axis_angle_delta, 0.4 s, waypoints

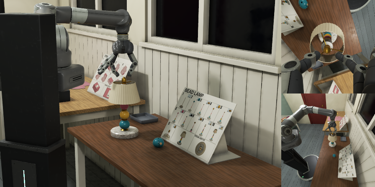R 637 -38 346, 0 0 -100, -41 91 0, 40, tips 0 -33 176, 30 120 162, 0 31 178, -30 124 157. Base. Camera -1378 -1000 749, 90 38 -23, 39 -92 0

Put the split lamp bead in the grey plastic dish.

position: 0.0 0.0 1.1; rotation: 0.00 0.00 1.00 41.6; gripper: 7.1; thumb: 0.0 -1.5 0.0; index: 0.0 0.3 -0.3; middle: 0.0 1.5 0.0; ring: 0.0 0.0 0.0
base: 0.0 0.0 0.0
